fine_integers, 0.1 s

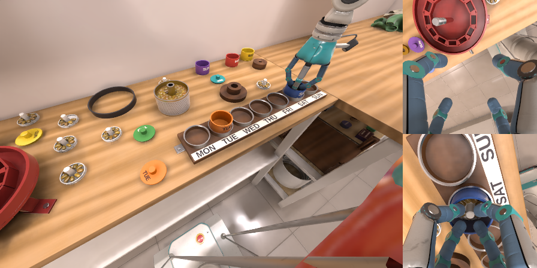R 342 -497 56, 0 1 -100, -38 92 0, 20, tips 0 -17 122, 16 0 123, 0 16 123, -16 0 123. L 314 277 266, 0 -1 -100, 25 -97 0, 76, tips 0 45 123, 45 0 123, 0 -45 123, -45 0 123. Base. Head -30 52. Camera 141 -37 312, 54 -31 -79, -50 -87 0
34208,-49714,5575,-6078,30789,84,1998,0,-1729,12226,1585,0,12260,0,1609,12252,-1604,0,12252,31399,27653,26570,31102,4031,-64,7592,0,4475,12291,4459,0,12325,0,-4457,12326,-4459,0,12325,0,0,0,-5190,9021

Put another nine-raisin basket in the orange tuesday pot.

34322,-49224,7056,-6080,30794,85,2939,0,-2090,12243,2093,0,12295,0,2124,12283,-2282,0,12295,31408,27653,26570,31101,4030,-64,7622,0,4496,12292,4437,0,12343,0,-4435,12344,-4438,0,12342,0,0,0,-5185,9018
